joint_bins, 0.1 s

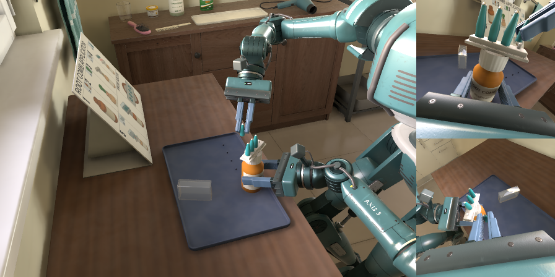R joints 69 48 -69 119 -100 55 -1, 448 -45 149, 28 66 -70, 93 -37 2, 11. L joints 31 38 -75 124 -28 -51 -108, 438 13 50, 84 -48 -25, -50 -87 0, 52. Torso joints 318. Base. Camera 608 638 637, -9 -80 -59, -99 14 -4

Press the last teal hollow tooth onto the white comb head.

133 124 123 138 108 134 162 0 128 128 128 127 127 129 129 109 129 128 128 128
